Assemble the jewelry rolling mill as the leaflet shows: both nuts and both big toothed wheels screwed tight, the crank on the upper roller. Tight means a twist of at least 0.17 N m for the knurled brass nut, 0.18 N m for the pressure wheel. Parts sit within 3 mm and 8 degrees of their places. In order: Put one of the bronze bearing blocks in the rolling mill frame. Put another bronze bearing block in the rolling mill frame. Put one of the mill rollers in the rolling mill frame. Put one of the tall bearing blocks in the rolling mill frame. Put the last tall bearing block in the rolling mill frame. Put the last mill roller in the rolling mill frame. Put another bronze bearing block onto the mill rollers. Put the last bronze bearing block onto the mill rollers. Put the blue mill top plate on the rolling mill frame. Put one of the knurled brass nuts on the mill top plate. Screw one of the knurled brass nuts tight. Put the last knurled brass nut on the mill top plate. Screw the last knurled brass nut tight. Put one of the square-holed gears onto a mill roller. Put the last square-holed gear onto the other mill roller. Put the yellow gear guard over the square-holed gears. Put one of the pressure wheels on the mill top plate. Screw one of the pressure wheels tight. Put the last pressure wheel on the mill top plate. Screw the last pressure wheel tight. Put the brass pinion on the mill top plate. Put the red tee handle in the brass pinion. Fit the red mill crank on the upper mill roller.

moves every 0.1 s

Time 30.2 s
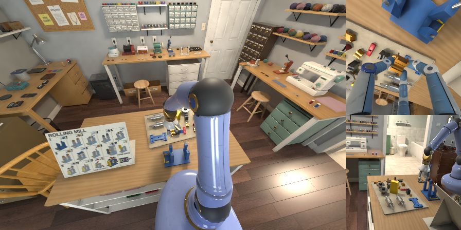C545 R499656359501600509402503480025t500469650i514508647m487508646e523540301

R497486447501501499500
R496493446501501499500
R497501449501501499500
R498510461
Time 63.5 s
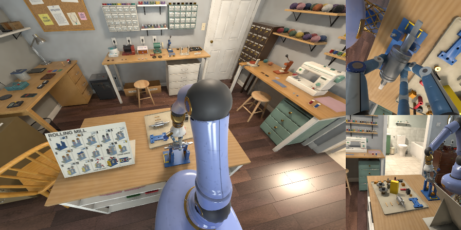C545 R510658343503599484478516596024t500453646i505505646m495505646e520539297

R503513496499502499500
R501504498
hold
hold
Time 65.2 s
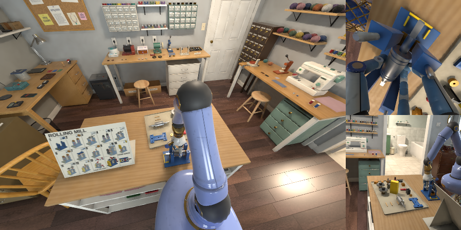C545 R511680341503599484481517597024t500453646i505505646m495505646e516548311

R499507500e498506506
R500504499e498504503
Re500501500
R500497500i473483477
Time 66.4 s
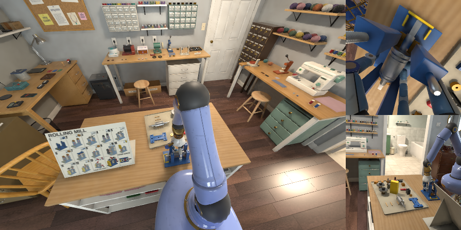C545 R511683341502599483481517597046t500432645i511507646m489507646e515549313

Rt500510501i509504501m497502501
Rt500514502i506503501m499500500
Ri501500500
Ri496497500
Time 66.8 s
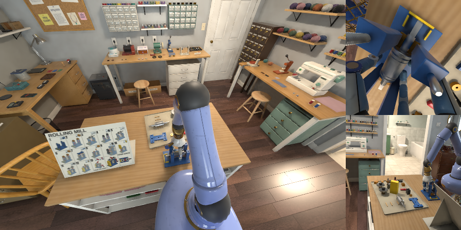C545 R511683341503599483481517597047t500441646i517510647m486508647e515549313

Rt500502500i492495499
Ri492495499
Ri496498499
Ri500500499
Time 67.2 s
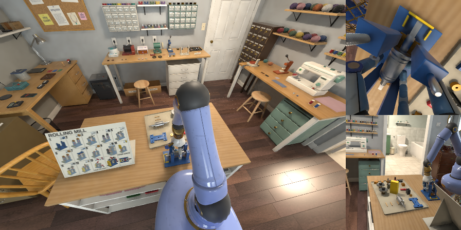C545 R511683341503599483481517597040t500444646i511507647m486508647e515549313

Ri504501499
Ri506502499
Ri508502500
Ri504501501
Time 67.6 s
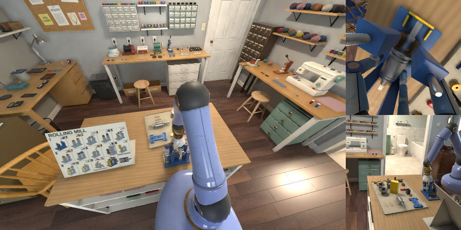C545 R511683341503599483481517597043t500444646i515508646m486508647e515549313

Ri500500501
Ri495498501
Ri493497500
Ri493496500
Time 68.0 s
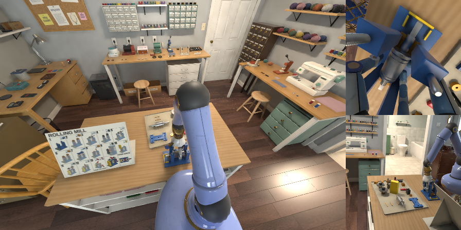C545 R511683341502599483481517597043t500444646i514508647m486508647e515549313

R500499501i499499500
Ri502500499
R500494501500500501500i504501500
R499485501i503501500
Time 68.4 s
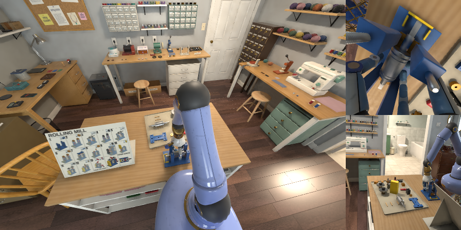C545 R511682341502599483481517597041t500444646i512507646m486508647e516549312

R500475501i501501500
R500466504
R500465516501501500500
R499472537503503500500
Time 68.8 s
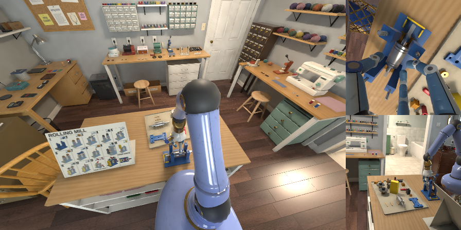C545 R511669344501599484481516597042t500444646i513508646m486508647e519543305

R499483555505505500500
R499494564506507500500
R499503564507507500500e490522529
R498510563508507500500
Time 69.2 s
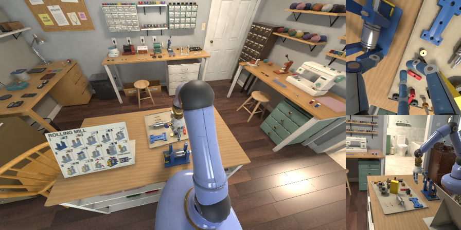C545 R510665369500600492490508599042t500444646i513508646m486508647e517549313

R498516555507506500500
R499521539505504501500
R499518522
R500510510503500500500
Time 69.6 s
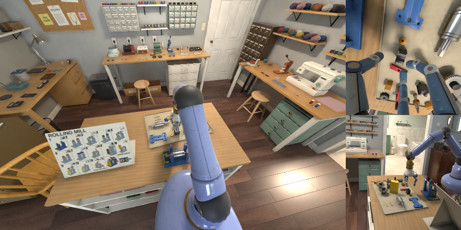C545 R509672387500600498496502600042t500444646i513508646m486508647e515560324

hold
R500500499501500500500
hold
Rt500511500
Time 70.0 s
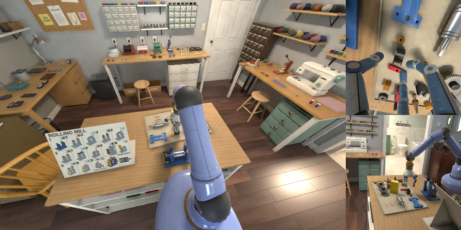C545 R509673388500600499496501600042t500444646i513508646m486508647e514560324

hold
Rt500511500
hold
hold
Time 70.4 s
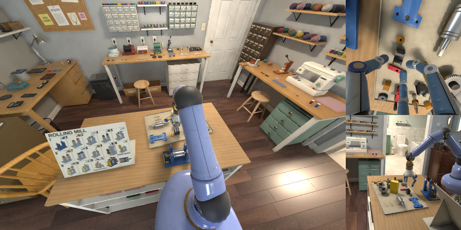C545 R509673388500600499496501600035t500455646i513508646m486508647e514560324

hold
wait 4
R500502501500496500500
R499505501500491500500
R499508501500488500500
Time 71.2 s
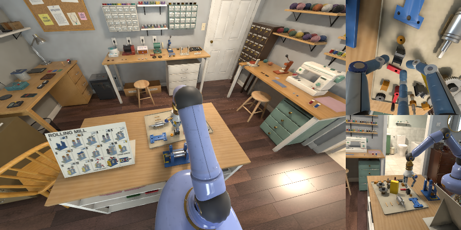C545 R509674388500600499490501599034t500457646i513508646m486508647e515560325

R500511501500487499500
R500518501500491499500
R500522500500495500500
R501518498
